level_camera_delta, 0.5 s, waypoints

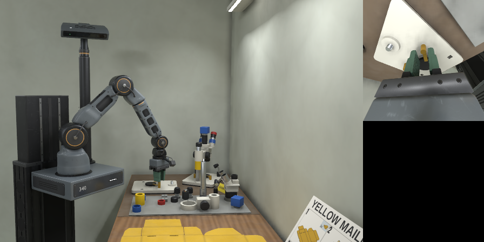R -110 436 1630, -1 100 0, -59 0 -80, 22. Base. Camera 1306, 0 9 100, 100 -1 0

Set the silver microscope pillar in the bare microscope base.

R566384448500457500516 B500500500
